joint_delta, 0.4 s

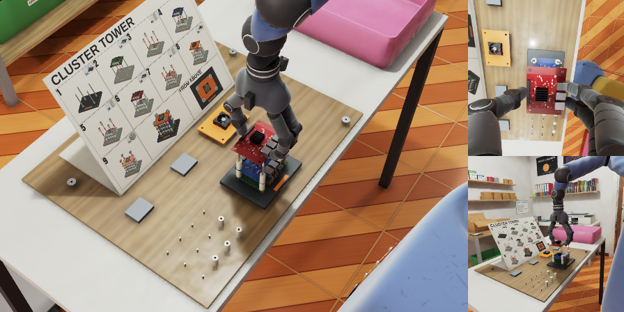R joints 126 25 -111 130 -65 23 -5, 540 -31 155, -2 0 -100, -94 -33 2, 69, tips 0 -46 177, 15 45 178, -15 45 178. Torso joints 553. Camera -79 463 1088, 51 -35 -78, -57 -82 0

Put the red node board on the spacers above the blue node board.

R497512494507500484493485t500507499i500494500m500494500
